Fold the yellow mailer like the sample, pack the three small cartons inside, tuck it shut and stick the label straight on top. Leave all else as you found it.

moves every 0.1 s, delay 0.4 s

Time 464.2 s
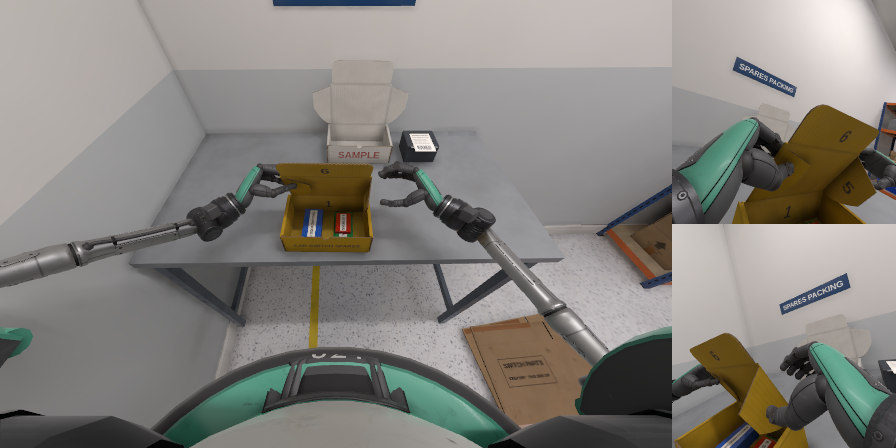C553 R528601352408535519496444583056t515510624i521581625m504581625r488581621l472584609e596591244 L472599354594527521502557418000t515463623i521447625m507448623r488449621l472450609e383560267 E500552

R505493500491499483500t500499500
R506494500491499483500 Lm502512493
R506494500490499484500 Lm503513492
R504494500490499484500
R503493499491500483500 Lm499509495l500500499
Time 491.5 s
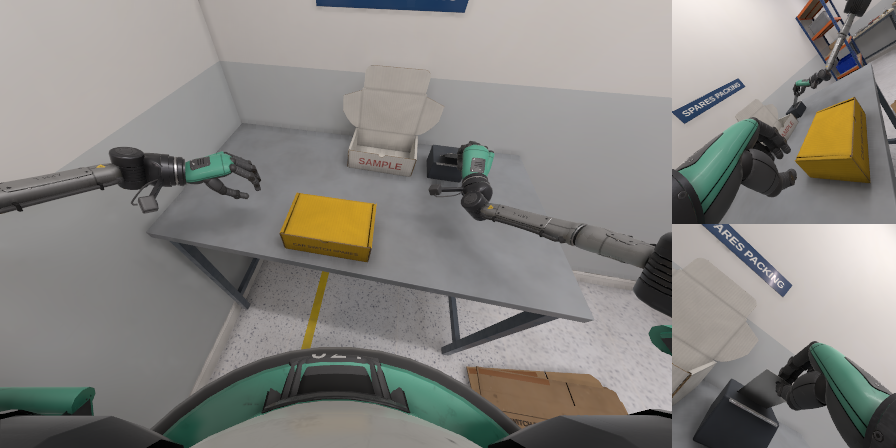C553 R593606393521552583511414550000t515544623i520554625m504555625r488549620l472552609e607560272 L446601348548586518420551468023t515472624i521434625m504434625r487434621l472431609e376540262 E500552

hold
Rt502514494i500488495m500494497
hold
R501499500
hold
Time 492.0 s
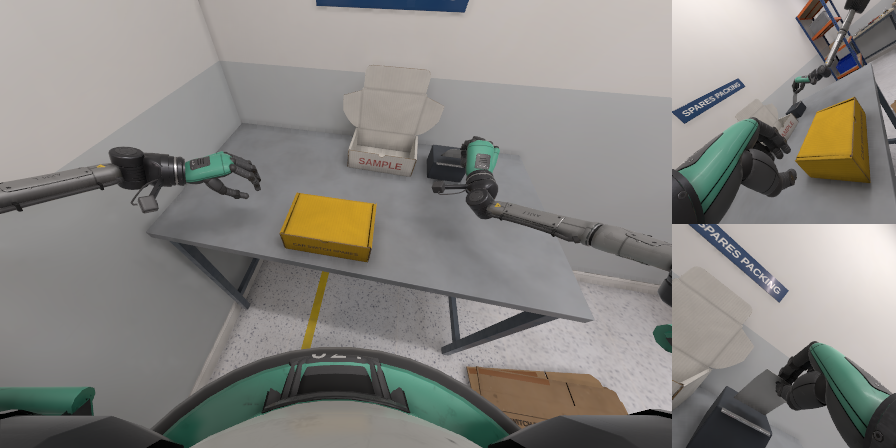C553 R593604393520551584511414550000t515544623i520554625m504555625r488549620l472552609e608560271 L446601348548586518420551468023t515472624i521434625m504434625r487434621l472431609e376540262 E500552

hold
R500500500
hold
hold
hold
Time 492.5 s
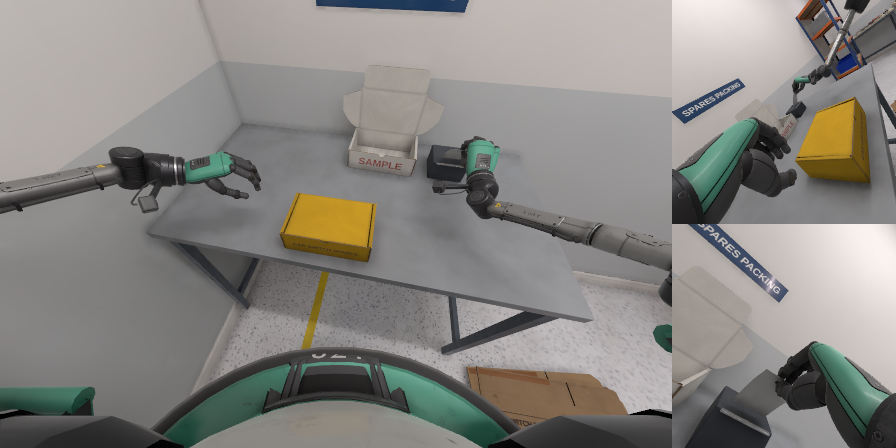C553 R594604393520551584511414550000t515544623i522554625m504554625r488549620l472552609e608560271 L446601348548586518420551468023t515472624i521434625m504434625r487434621l472431609e376540262 E500552

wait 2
R494483490 L508499502501503506500t500506500i500494500m500493500r500493500l500494500
R486468479 L516498503501507512500t500512500i500488500m500488500r500488500l500488500
R473470474 L520496504502509515500t500513500i500487500m500487500r500487500l501489500
R461484474 L519496504502508516500l500492500
R453494475500499499500e500501500 L519497504502508516500
R451498476501499499500t502513495m501493496e496504504 L519497504502508516500
R451500476e493507507 L519497504502508515500
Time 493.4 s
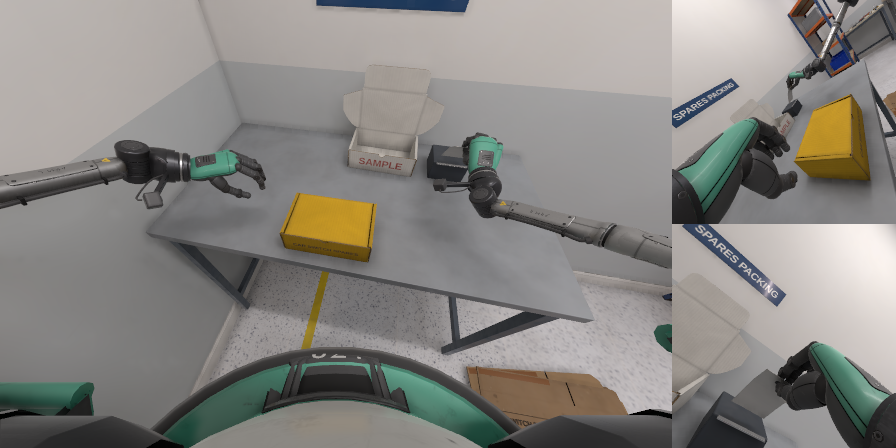C553 R591598389520551584511414550000t515544623i522554625m504554625r488549620l472552609e612557268 L449601349542589517415545472035t515478624i521428625m504428625r487427622l472425609e377538265 E500552

R451500476501499500500 L519496504502508515500
R452500475 L519498504502508516500
R452499476 L520497504502508516500
R452499476501499500500e484514512 L520497503502508515500
R452500476e481514514 L518498503502508514500
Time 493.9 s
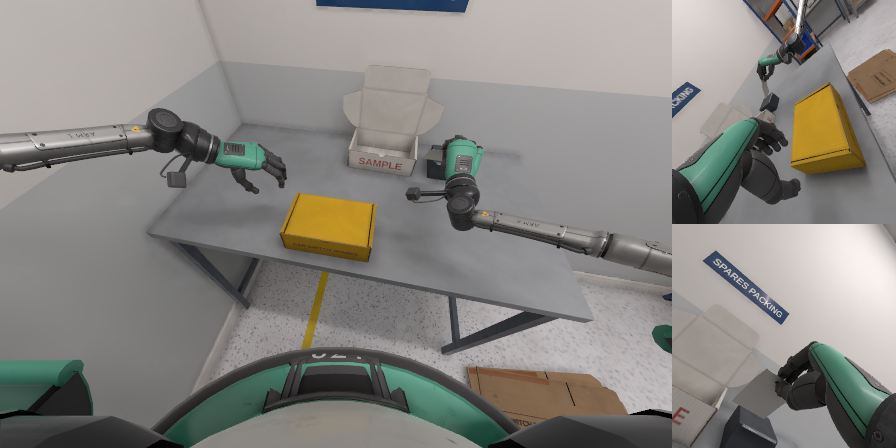C553 R569594376520550584510413549000t515543623i522554625m505554624r488549620l472552609e612557267 L458600351518597516403520487052t515487624i521420625m504420625r487419621l472417610e383530275 E500552

R451499476e478516515 L511499502501505509500
R451500476e475518514
R451500476501499500500e473519514
R451499476e470518513
R452499476e467519513
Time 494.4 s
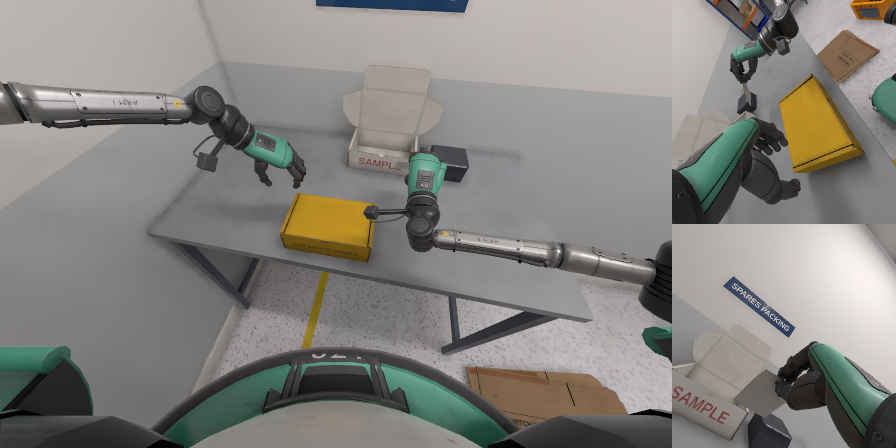C553 R544594363519549585509413548000t515543623i522553625m505554624r488549620l472552609e604564273 L466599352494598519400493502052t515487624i521420625m504420625r487419621l472417610e395521286 E500552

R452499476501499499500e464518511
R452500476e462518510
R452499476e460521504
R452500476e459530492
R455500477501499500500e461533483 L500499500
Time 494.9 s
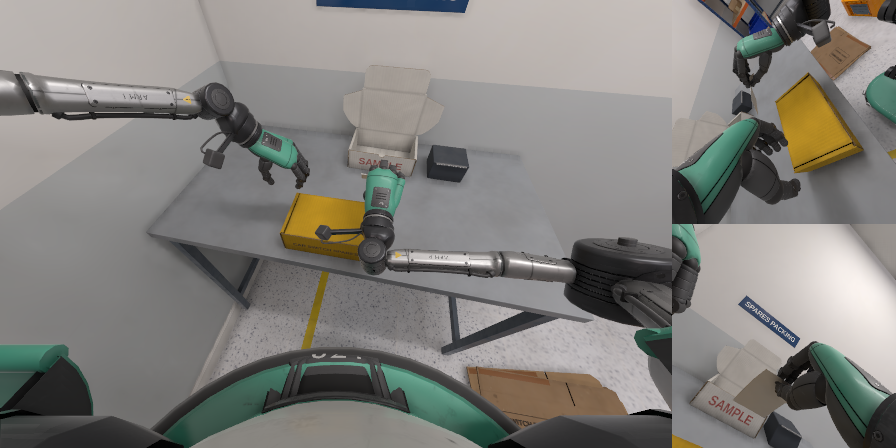C553 R519593351518548586509412547000t515543623i522553625m505554624r488549620l472552609e590574280 L467599353491598519401490504052t515487624i521420625m504420625r487419621l472417609e397520287 E500552

R471500485e475522486
hold
hold
R502500501
hold
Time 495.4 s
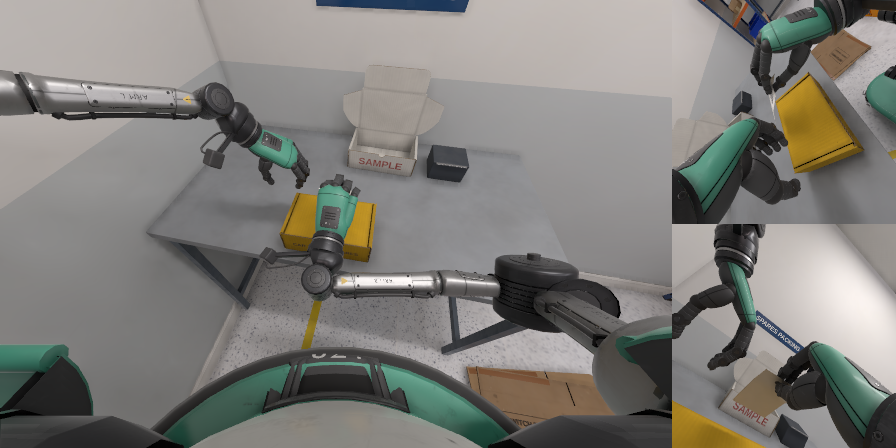C553 R494593339518547587508412546000t515543623i522553625m505554624r488549620l472552609e570587279 L467599353491598519401490504052t515487624i521420625m504420625r487419621l472417610e396520287 E500552

hold
Rt502513495i498487494
hold
R500500500
hold
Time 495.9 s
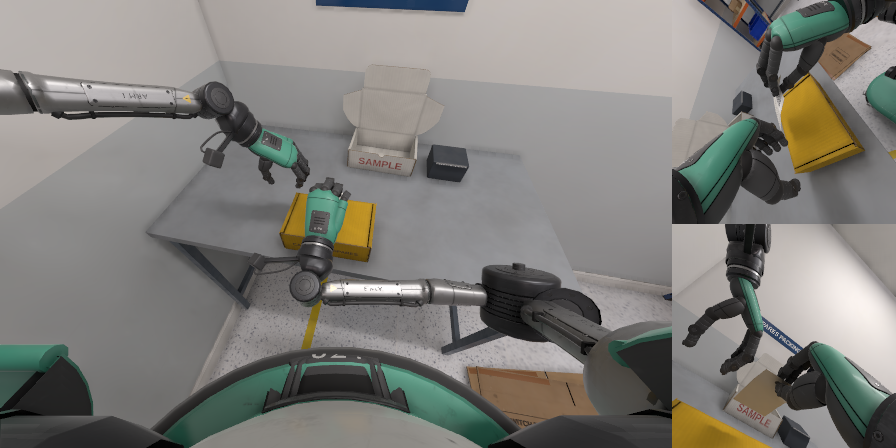C553 R492593337517546587508411545000t515543623i522553625m505554624r488549620l472552609e567589277 L467599353491598519401490504052t515487624i521420625m504420625r487419621l472417609e396519287 E500552

hold
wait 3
R500507502501500499500
R501516504502500498500
R501520505503500498500
R501520504503499498500
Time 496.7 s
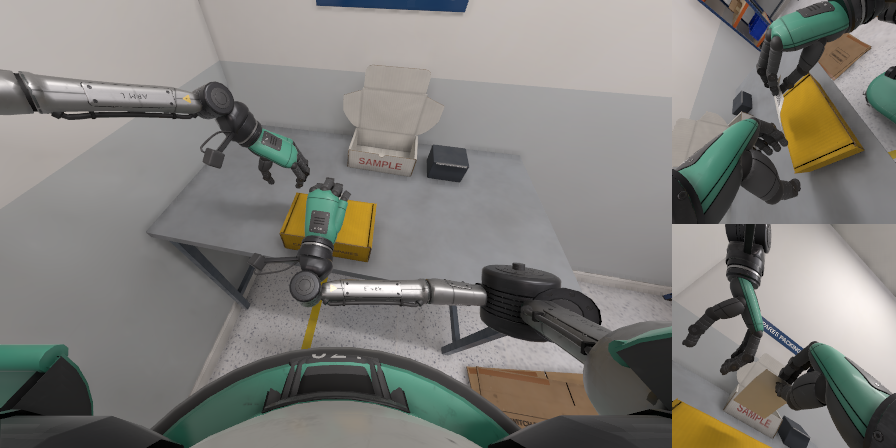C553 R492593338517546587507411545000t515543623i520553625m505554624r488549620l472552609e567589277 L467599353491598519401490504052t515487624i521420625m504420625r487419621l472417610e396519287 E500552

R500520503503499498500
R501520501
R500520498501500499500
R499519494
R498518492e495503496
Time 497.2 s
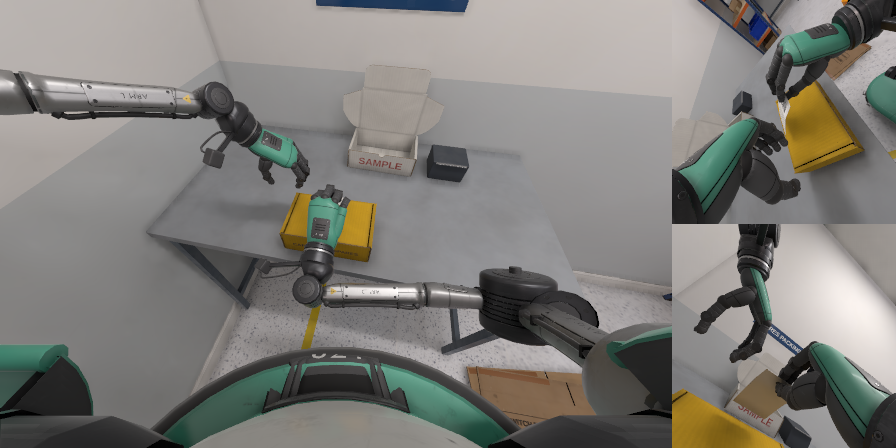C553 R492600339518542589505409542000t515543623i520553625m505554624r488549620l472552609e567590276 L467599353491598519401490504052t515487624i521420625m504420625r487419621l472417609e396519287 E500552

R498518491e495503496
R499518492
R499518493500500500500
R499511496
hold
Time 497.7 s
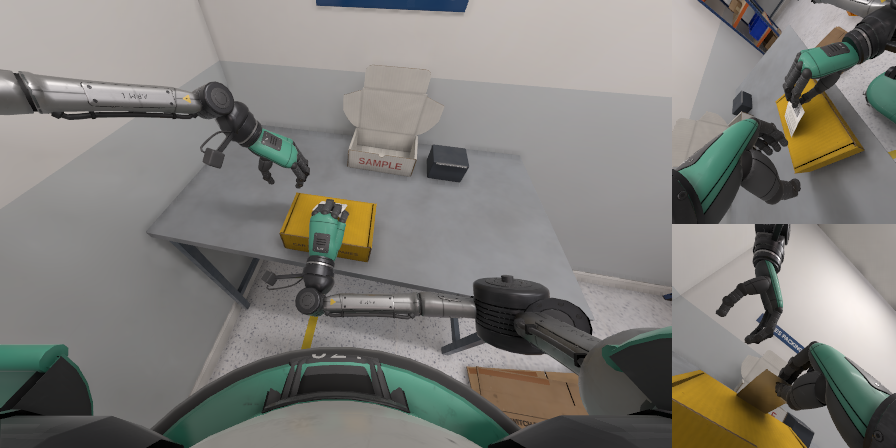C553 R491611338518540590503409540000t515543623i520553625m505554624r488549620l472552609e564592273 L467599353491598519401490504052t515487624i521420625m504420625r487419621l472417609e396519287 E500552

hold
hold
hold
hold
hold
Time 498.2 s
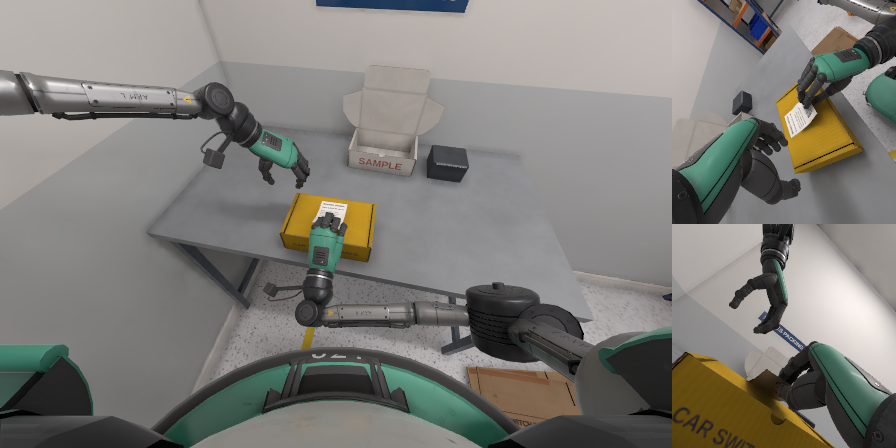C553 R491617335518540590503408540000t515543623i520553625m505554624r488549620l472552609e562594271 L467599353491598519401490504052t515487624i521420625m504420625r487419621l472417609e396520287 E500552

L517510503
L535521506501500501500
L545528508
L544527508
L535526506
L524524504
L512521502
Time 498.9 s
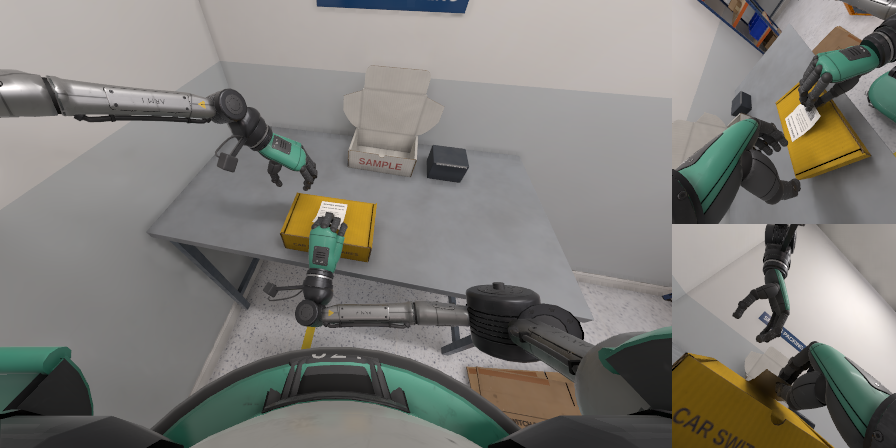C553 R491617335518540590503408540000t515543623i520553625m505554624r488549620l472552609e563594272 L473603354491598520401490504052t515487624i521420625m504420625r487419621l472417610e402521292 E500552

L505518500
L501517500
L500516500
L500510500
Li500498501
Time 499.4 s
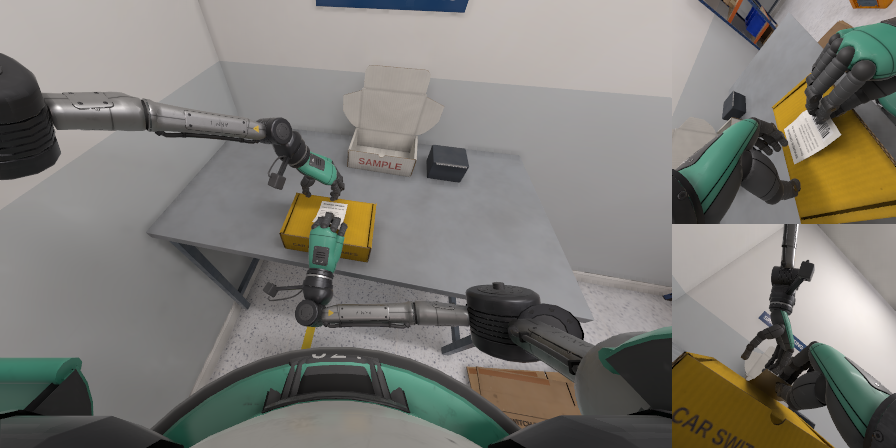C553 R491617335518540590503409540000t515543623i520553625m505554624r488549620l472552609e562594271 L489616356490598520401489504052t515487624i521420625m504420625r487419621l472417609e415527299 E500552

L497507494
L496507489
R500500500 L496508485499501502500i501497501
L496508483i502497501
L496508487
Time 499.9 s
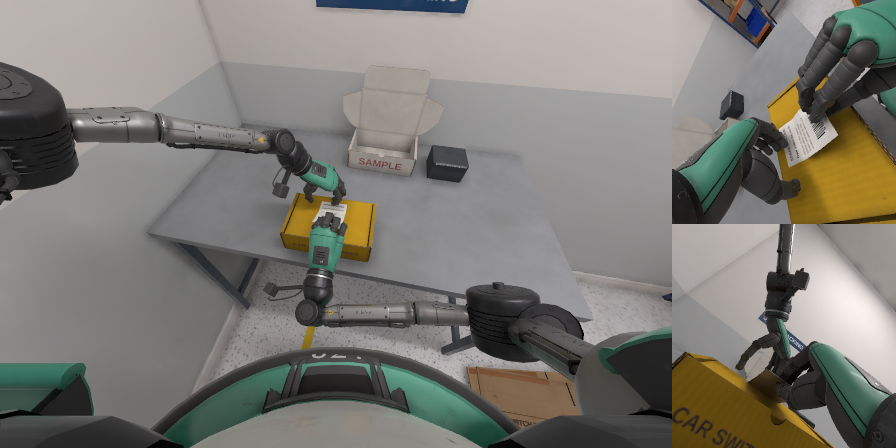C553 R491617336518540590503408540000t515543623i520553625m505553624r488549620l472552609e562594272 L490620357492597521400491503051t515487624i521422624m504420625r487419621l472417610e416531300 E500552

Li503497501
Li503497501
hold
Li504497501
hold
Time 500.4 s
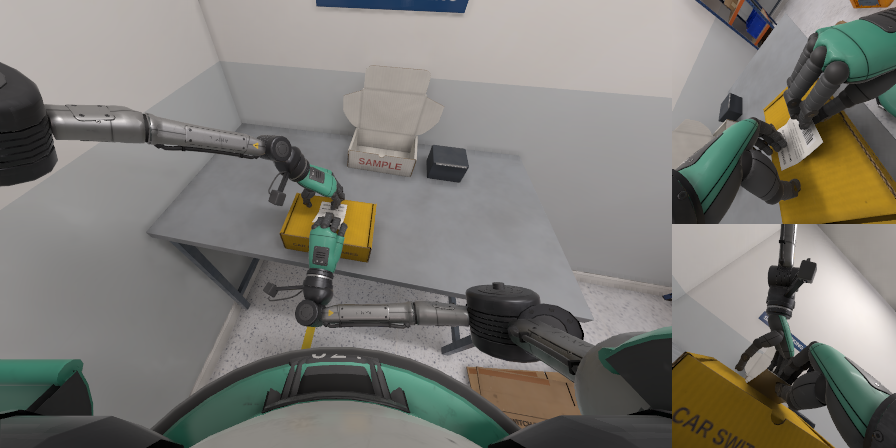C553 R491617335518540590503408540000t515543623i519553625m505553624r488549620l472552609e562594272 L489620352492597521400491503052t515487624i519420625m504420625r487419621l472417609e413528299 E500552

hold
Li504498501
Rt501513495 Li504498501
Li504498501
hold
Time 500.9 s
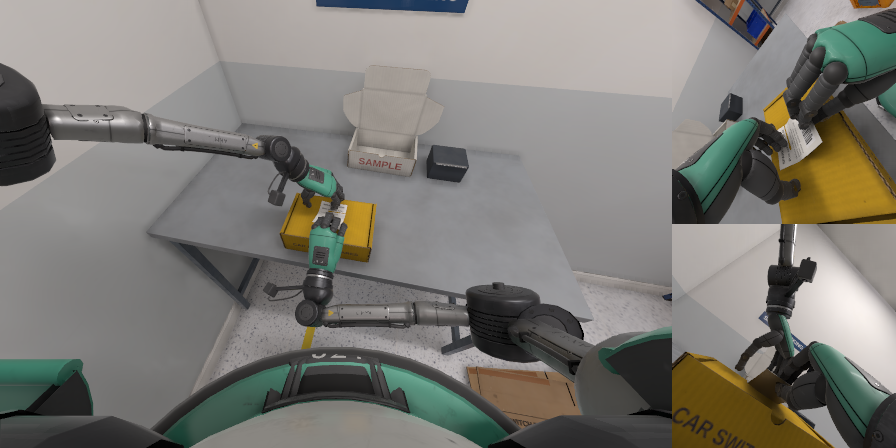C553 R491617335518540590503408540000t515543623i519553625m505553624r488549620l472552609e562594272 L488620352492597521400491503052t515487624i520420625m504420625r487419621l472417610e413528299 E500552

Rt501510496i500490496m500496497
Rt500503499i500497499m500499499
Rt500499500i500501500m500501500r500501500l500501500
Rt500499500i500501500m500501500r500502500l500502500
Rt500498500i500502500m500502500r500503500l500503500 Li504498500
Rt500497500i500502500m500503500r500503500l500503500
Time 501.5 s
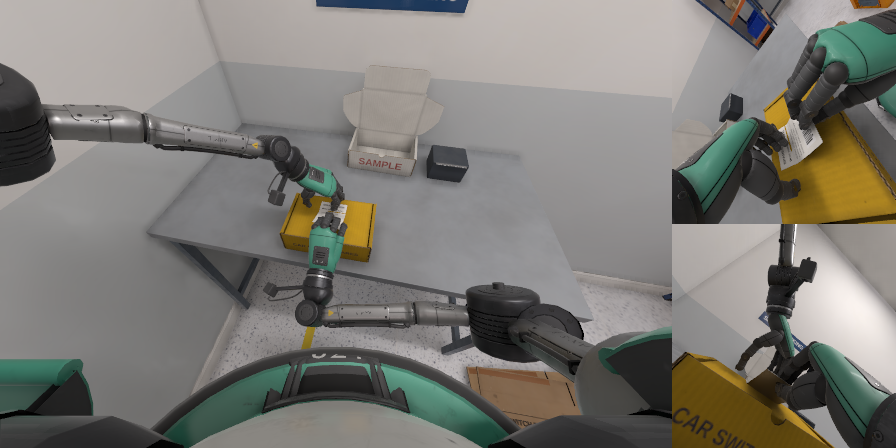C553 R491617335518540590503408540000t515543623i519553625m505553624r488549620l472552609e562594272 L488620352492597521400491503052t515487624i521420626m504420625r487419621l472417609e413528299 E500552

Rt500493500i500505500m500506500r500508501l500506500 Li503498500
Rt500491501i501506500m500505501r500509501l500510500
Rt500491501r499508501l500507500
Rt500492501m500502501l500505500
R500500501499500500500 Li501498500
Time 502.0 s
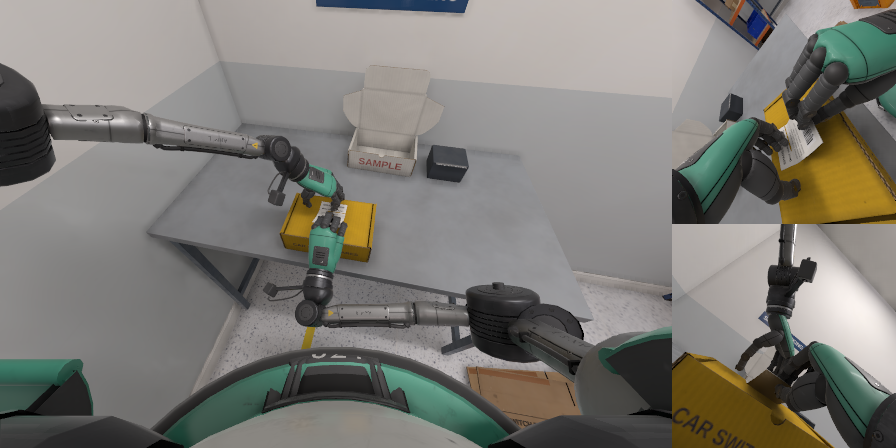C553 R491617335518540590503408540001t515540623i519556625m505556624r488552620l472555609e562594272 L488620352492597521400491503052t515487624i522420626m504420625r487419621l472417609e413528299 E500552

R500500502493500501500r500501500
R500499503486501503500t499499500m499501500
R501499503483501504500t499500500 Li501498501
R500499503482501503500t499501500
R500499503482500503500t499502500e505498502
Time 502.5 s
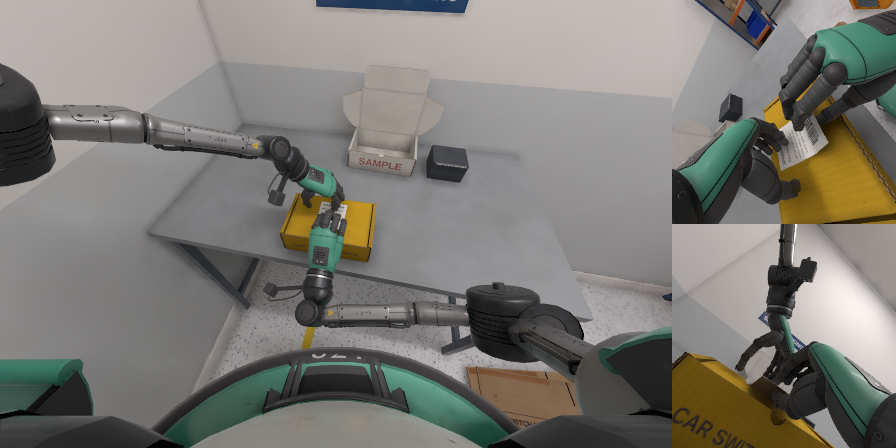C553 R491617335518540590503409541018t515529624i520562625m505562625r487562621l472565609e562594272 L488620352492598521400491504052t515487624i522419625m504420625r487419621l472417609e413528299 E500552

R500500502482500503500t499502500 L498508498i501498501
R500500500482501504500t500502499
R500499498482501504500t500502499 Li501498501
R498498495484500503500
R497498490487500502500t499501500
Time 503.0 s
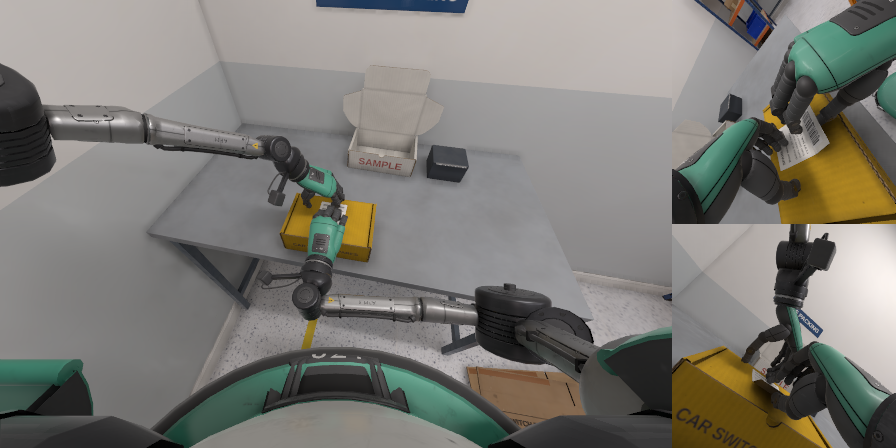C553 R491617336517565575508424564019t515528625i520562625m504562625r487562621l472565609e565594272 L489620352492598521400491504052t515487624i522420625m504420625r487419621l472417609e413528299 E500552

R496497484492500501500e498501499 Li500497500
R495497480498500501500e498502498 Li499496500
R495497480501500500500
R496500481503500500500t500496500i501504500m500503500r500504500l500503500 Li499496501
R498508478507500499500t500491500i501508500m500507500r500508500l500508500
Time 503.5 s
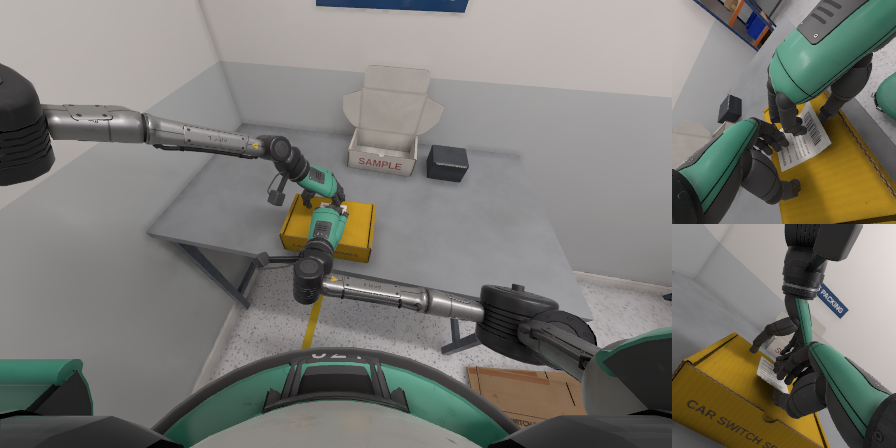C553 R491618334513584553513445583014t516533624i520562625m504562625r487562621l472565609e566594271 L489620351492598520400491504051t515487624i523421626m504420625r487419621l472417610e412528299 E500552

R500516473512501499500
R500521471515501499500e499512477
R500520472515500500500e498514471
R500513482510500500500e499510478
Re500504490 Li500495500
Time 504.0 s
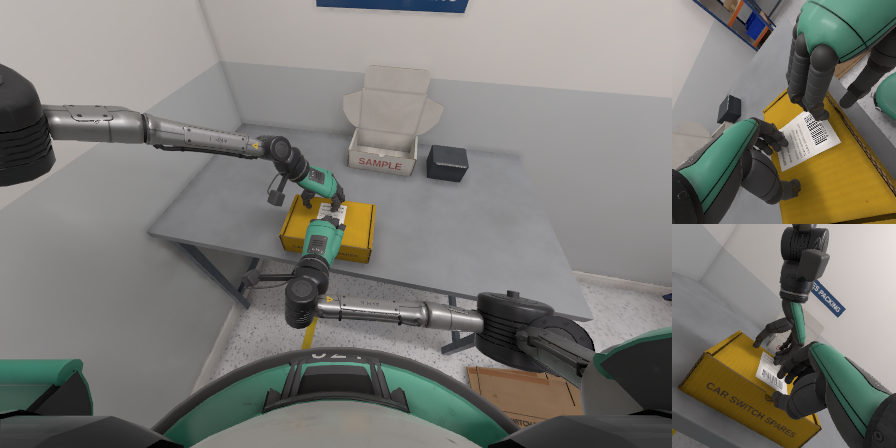C553 R489618323513582555513443581022t515528624i521566625m504566625r487566621l472568610e565596268 L489620351492598520400491504051t515487624i521421625m504420625r487419621l472417609e413528299 E500552

R500501502
hold
hold
hold
Li499495501
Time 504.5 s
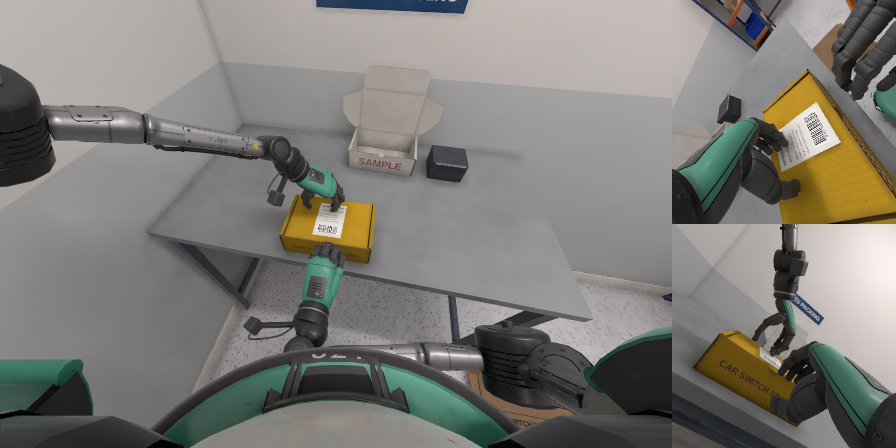C553 R489624313514570571513428568031t515523624i521570625m504569625r487570621l472573609e565601259 L489620351492598520401491504052t515487624i521420625m504420625r487419621l472417610e413529299 E500552

hold
hold
hold
Li500494501
R501501503
R501502504
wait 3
R501510504500499500500
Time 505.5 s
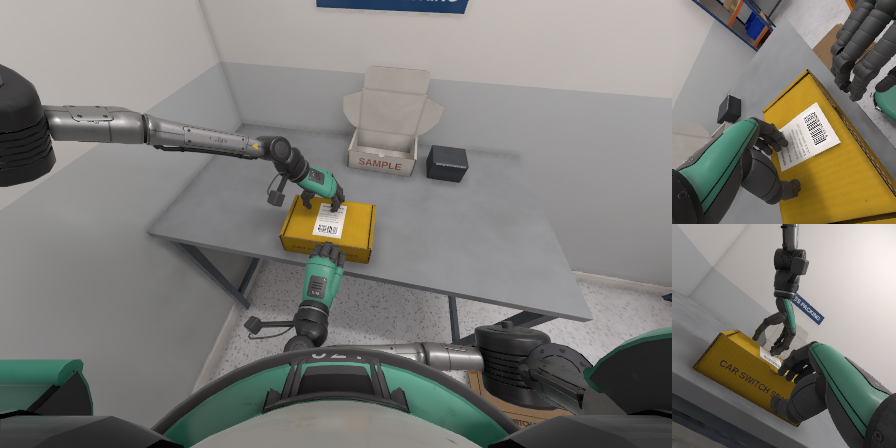C553 R489625313514570570513428569031t515523624i521570625m504569625r487570621l472573609e565601259 L489620351492598520401491505052t515487624i521420626m504420625r487419621l472417610e413529299 E500552

R503519507
R504518511499499499500 Li500493500
R503509513 L498508501
R502503510 L497508494
L496508486500499502500
L495508479
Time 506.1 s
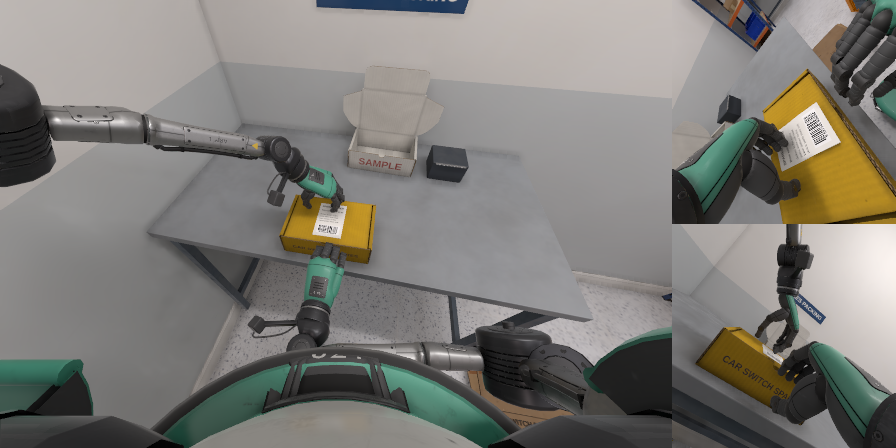C553 R490630315513570570512428569031t515523624i521570625m504569625r487570621l472573609e565601258 L489620351492598520400491505052t515487624i521420626m504420625r487419621l472417610e413529299 E500552

Rm501501501 L495507476i502496501
Rm501502501 L494507476i502499501
L494507476i503501501e495491496
L494507476i503503500e492495495
L494506476i504504500e492497495
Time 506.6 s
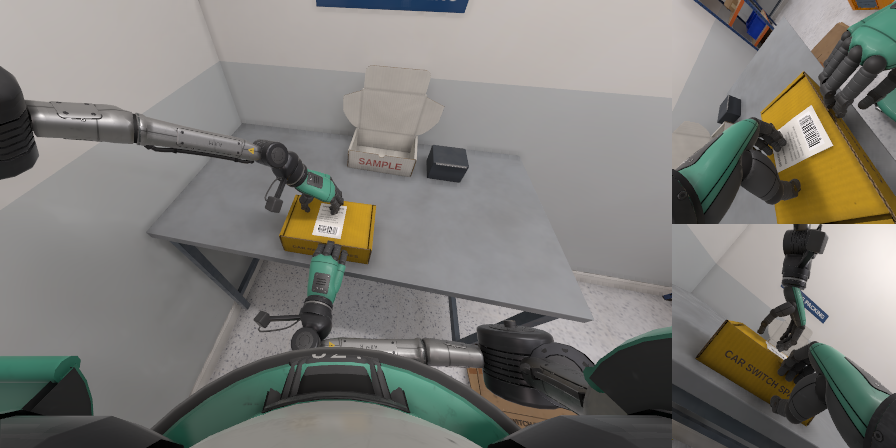C553 R490631317513570570511429569031t515523624i521570625m504569625r487570621l472573609e565600258 L487621347492597521400491503054t515487624i518416625m504420625r487419621l472417609e411526297 E500552

L494506477i504505500e492497495
R500500499t500497500i500504500m500506500r500504500l500503500 L494502479i504505500e490500494
R503494487499497500500t500491500i500509500m500513500r500509500l500509500 L493485486498500503500i504505500e483498489
R507489475497494500500t500486500i500514500m500519500r500514500l500512500 L491467495498498502500t500503500i504500501m500496500r500497500l500496500e480494485
R516486475496490501500t500483500i500516500m500517499r500516500l500515499 L484462504497493500500t500509500i500492500m500491500r500491500l500491499e478492482
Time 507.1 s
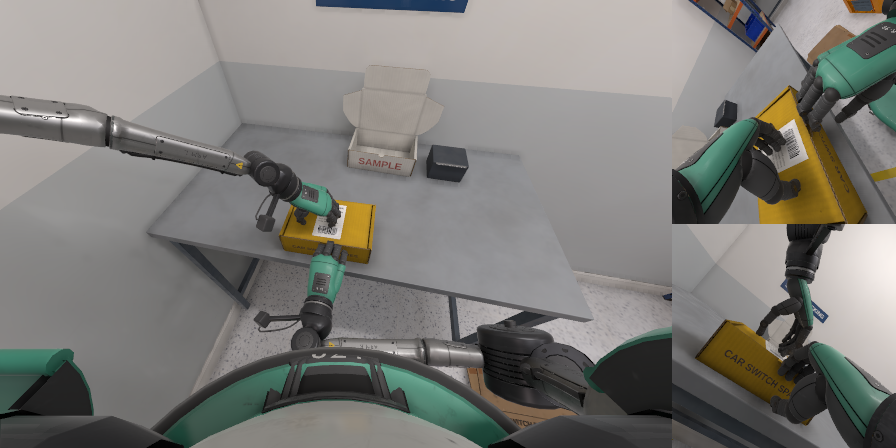C553 R490631317513570570512429569031t515523624i521570625m504569625r487570621l472573609e565600258 L485621336492597521400491503054t515487624i519415625m504420625r487419621l472417609e406522295 E500552

R526487484495487501500i500512500m500509500r500512500 L476471508495489498500t500514500i498486500m500486500r500486500l500488497e478494481
R531488491494485500500l500505499 L472482511494486497500t500512500i497487499m500488500r500488500l500491497
R530488493494486500500l500502499e552471501 L471489513493484497500m500493500
R519492496496491500500 L469492513492484497500
L469492513493484497500
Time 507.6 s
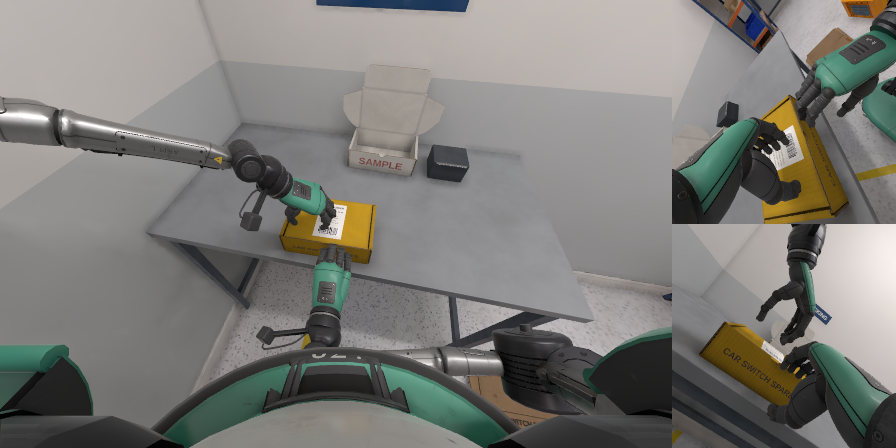C553 R493627309507572569506431572061t515510624i521584625m504588625r487585622l472587609e574599256 L481611331490598518401490499059t515490624i524417626m504416625r487415622l472412609e398520288 E500552

L469492512493484497500
L471493511494485498500
L482495507496491498500
hold
L500500500
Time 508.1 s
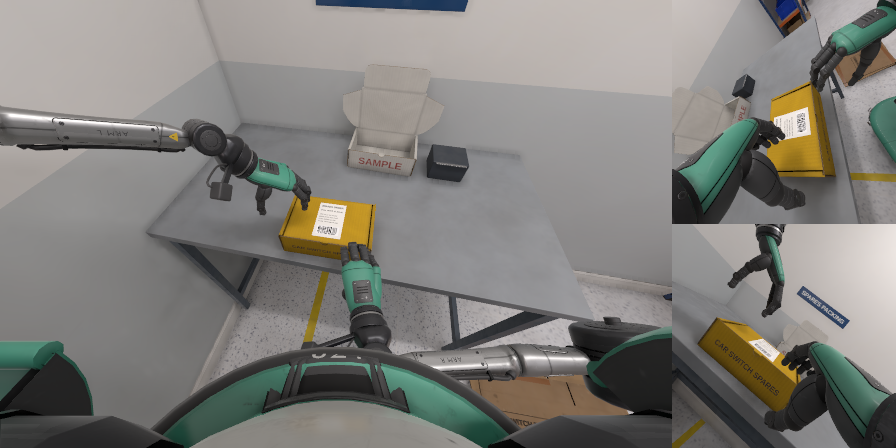C553 R504623306495578563492437577073t514503624i522590625m504591625r487591622l473590609e593589256 L466604337492600504404493474083t515502624i521404625m504404625r487404622l472403606e388520279 E500552

L500500500500500501500
R500500499
L500499500
hold
hold
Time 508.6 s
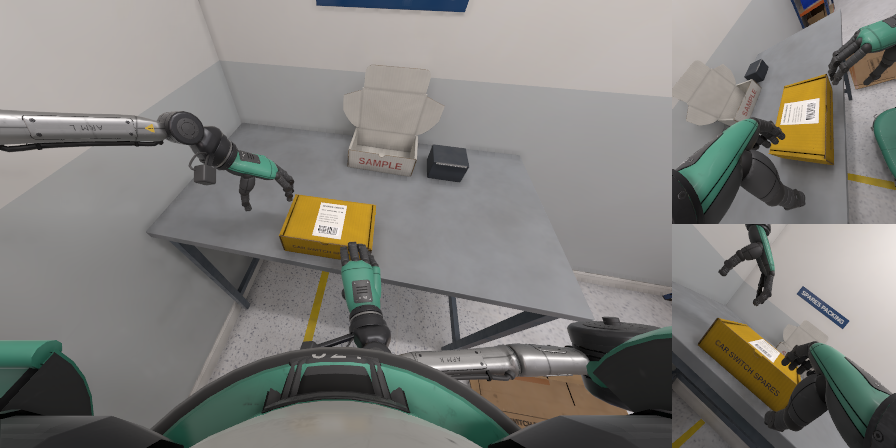C553 R504623306495577563493437577073t515503624i522590625m504591625r487591622l473589609e593589256 L458602339495600497408494461083t515502624i521404625m504404625r487404622l472403606e385521276 E500552

R500499499
L501500500
hold
hold
hold
hold
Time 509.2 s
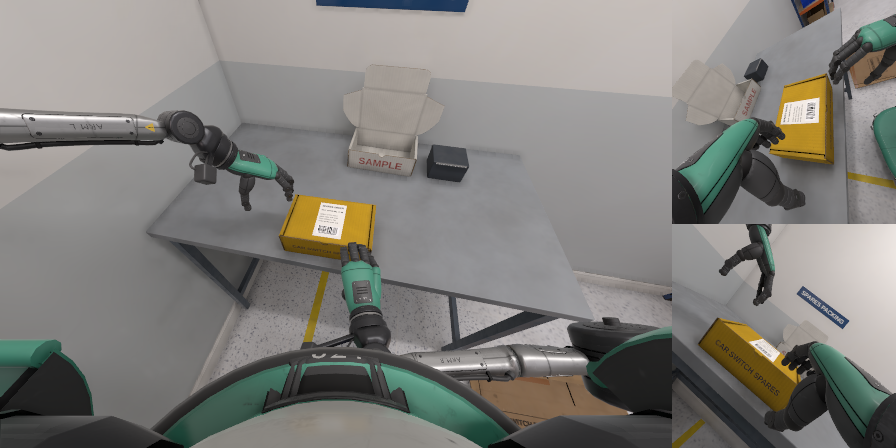C553 R504623306495577563493437577073t515503624i522590625m504591625r487591622l473589609e593589256 L458602339494600497408493461083t515502624i521404625m504404625r487404622l472403606e385520276 E500552

L500499500
hold
hold
L500500500
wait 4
R500499499
hold
hold
R500500500
hold
hold
R500500500
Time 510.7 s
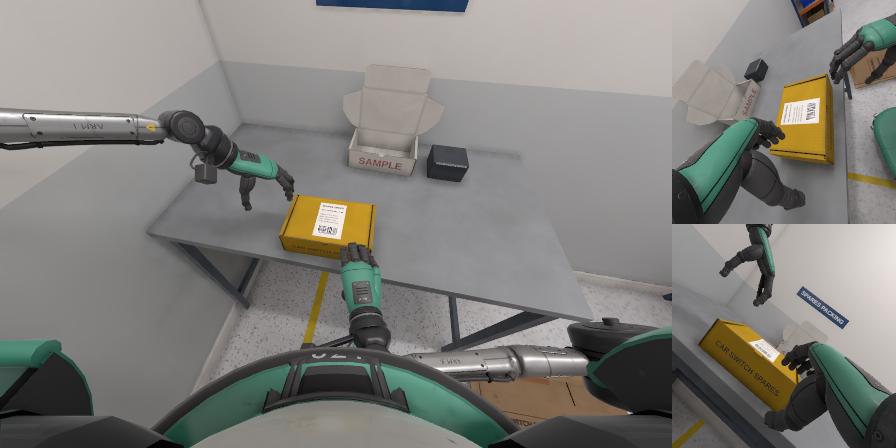C553 R504623305495577563493437577073t515503624i522590625m504591625r487591622l473589609e593589256 L458602340494600497408493461083t515502624i521404625m504404625r487404622l472403606e385520276 E500552

hold
hold
hold
hold
hold
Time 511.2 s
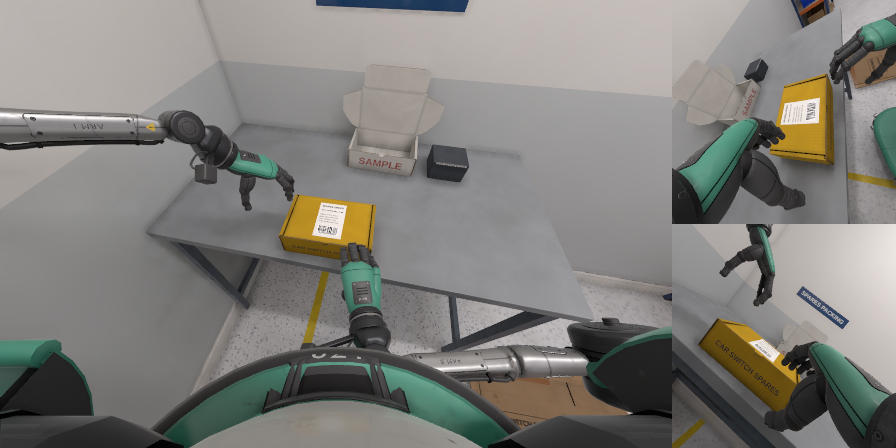C553 R504623306495577563493437577073t515503624i522590625m504591625r487591622l473589609e593589256 L458602340494600497408493461083t515502624i521404625m504404625r487404622l472403606e385520276 E500552

hold
hold
hold
hold
hold
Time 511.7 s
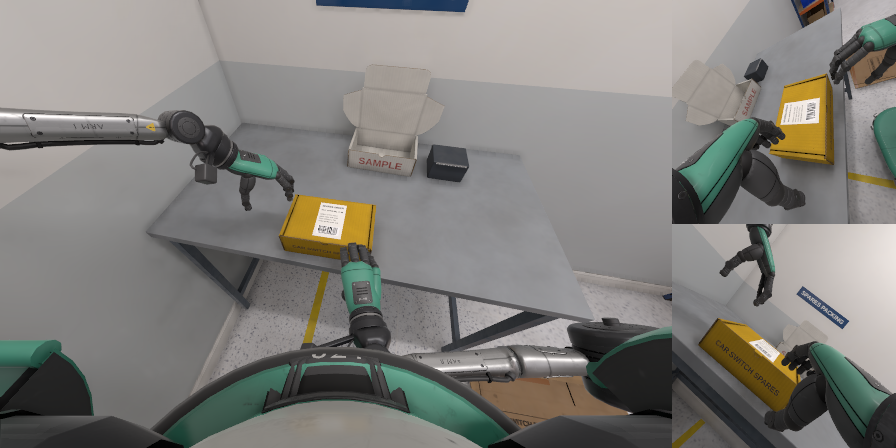C553 R504623306495577563493437577073t515503624i522590625m504591625r487591622l473589609e593589256 L458602340494600497408493461083t515502624i521404625m504404625r487404622l472403606e385520276 E500552

done
